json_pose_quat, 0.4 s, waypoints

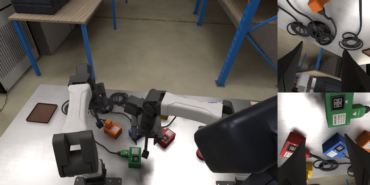R 197 105 116, 18 7 -98, -7 100 6, 75. L 319 329 183, 52 3 -85, -26 96 -13, 75. Camera -239 135 817, 73 1 -68, 2 -100 2
{"right": {"position": [0.197, 0.105, 0.116], "rotation": [0.090, -0.034, 0.995, 0.031], "gripper": 0.075}, "left": {"position": [0.319, 0.329, 0.183], "rotation": [0.269, -0.145, 0.952, -0.028], "gripper": 0.075}}

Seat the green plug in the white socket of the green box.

{"right": {"position": [0.260, 0.051, 0.147], "rotation": [0.109, -0.070, 0.990, 0.061]}}
